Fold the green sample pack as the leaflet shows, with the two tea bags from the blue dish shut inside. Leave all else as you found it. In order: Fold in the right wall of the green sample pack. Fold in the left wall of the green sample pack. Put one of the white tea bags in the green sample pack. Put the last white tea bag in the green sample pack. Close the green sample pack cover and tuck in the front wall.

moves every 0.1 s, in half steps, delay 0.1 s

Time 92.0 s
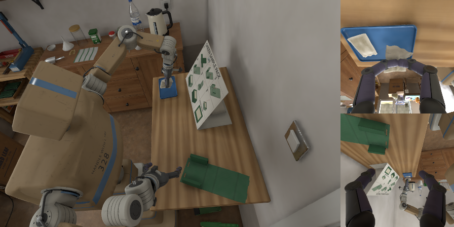C552 R468679318515576563402500522103t500440646i500559647e449640223 L463714466476597498509500400000t500508630i500496631e430625465

hold
L506490459499494502500
L516484419499488502500
R498498496 L520480403499486502500
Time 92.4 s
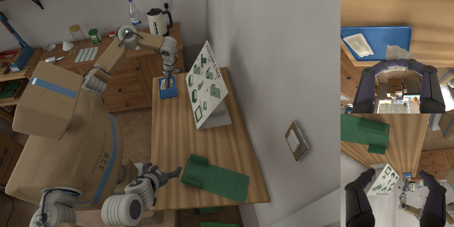C552 R467679318515576563402500522103t500440646i500559647e449640223 L464714460476597497512500401000t500508630i500496631e431625464

L519480404498484503500
L519482404498482503500e536484459
L520484403498482503500e536482455
L519484404496482502500e534490458
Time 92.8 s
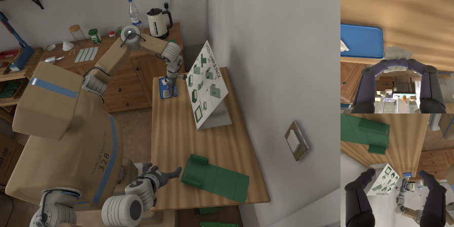C552 R468679318515576563402500522103t500440646i500559647e449640223 L469710440474596493524500403000t500508630i500496631e437622457

L520486403496482502500
L519488404496482502500
L520490407496480502500
L521492406495480504500
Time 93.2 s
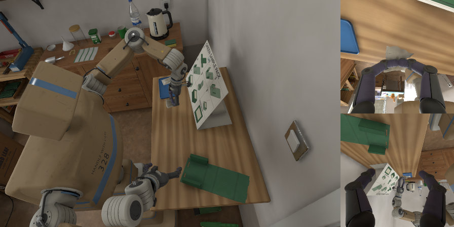C552 R468679317515576563402500522103t500440646i500559647e449640223 L474708419474596488536498407000t500508630i500496631e444621449

L522494404495480504500
L523496402496478502500e533506442
L524498398496474505500e531506438
L520498413495476504500e525508446
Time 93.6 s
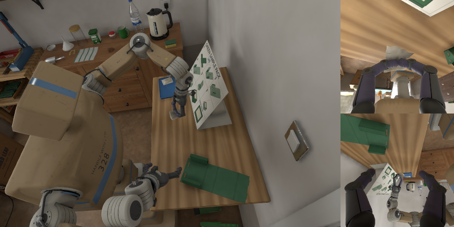C552 R468679317515576563402500522103t500440646i500559647e449640223 L480707398473595482551498414000t500508630i500496631e451623438

L516498432496480502500
L514496441497482500500
L513498442496484502500
L513498442496484502500
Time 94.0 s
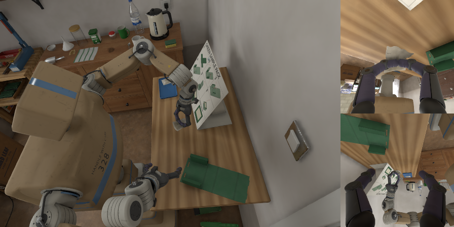C552 R468679317515576563402500522103t500440646i500559647e449640223 L484707383474594476563497423000t500508630i500496631e455624429

L513498440496482502500
L513498440496482502500
L514498441498482503500
L513500440498480503500
